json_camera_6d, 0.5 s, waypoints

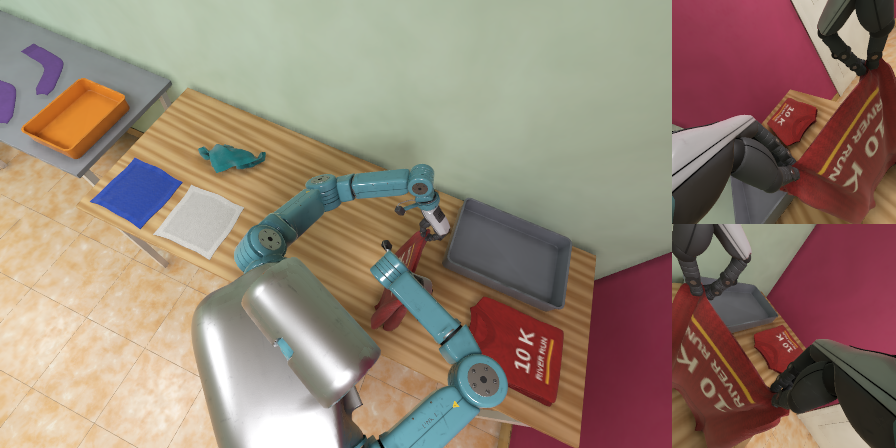R 210 196 964, -9 43 90, 99 17 2, 0, tips 11 37 125, 22 49 125, 4 52 126. L 284 37 1048, -9 43 90, -80 -57 19, 0, tips 17 -36 124, 21 -51 126, 7 -51 125. Base. Camera 1296, 8 -44 -90
{"right": {"position": [0.210, 0.196, 0.964], "rotation": [0.143, -0.885, 0.443, 0.985, 0.170, 0.021], "gripper": 0.000, "thumb": [0.011, 0.037, 0.125], "index": [0.022, 0.049, 0.125], "middle": [0.004, 0.052, 0.126]}, "left": {"position": [0.284, 0.037, 1.048], "rotation": [-0.590, 0.703, -0.397, -0.802, -0.567, 0.188], "gripper": 0.000, "thumb": [0.017, -0.036, 0.124], "index": [0.021, -0.051, 0.126], "middle": [0.007, -0.051, 0.125]}, "base": [0.000, 0.000, 0.000]}

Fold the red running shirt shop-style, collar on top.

{"right": {"position": [0.227, 0.210, 0.985], "rotation": [0.170, -0.879, 0.445, 0.977, 0.209, 0.038], "gripper": 0.000, "thumb": [0.018, 0.070, 0.110], "index": [0.018, 0.028, 0.115], "middle": [0.005, 0.041, 0.120]}, "left": {"position": [0.306, 0.053, 1.068], "rotation": [-0.613, 0.688, -0.389, -0.781, -0.603, 0.164], "gripper": 0.000, "thumb": [0.018, -0.064, 0.112], "index": [0.019, -0.032, 0.117], "middle": [0.005, -0.041, 0.120]}, "base": [0.000, 0.000, 0.000]}
